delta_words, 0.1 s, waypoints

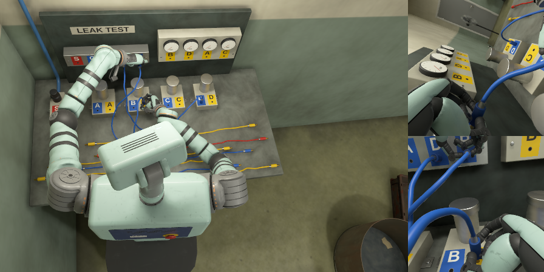R -106 1260 721, -74 65 15, 22 2 98, 0, tips 16 28 89, 17 49 92, 4 26 70. L -120 1135 844, 11 89 44, -95 22 -21, 0, tips 15 -27 90, 15 -49 92, 5 -28 67. Base. Camera 1340, 13 90 41, 99 -14 0

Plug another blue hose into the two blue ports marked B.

R left 4 down 1 away 1 tipaway 0t500508496i501491494m500502504 L left 1 down 1 tipaway 1t501489496i502511494m500500500 B500500500
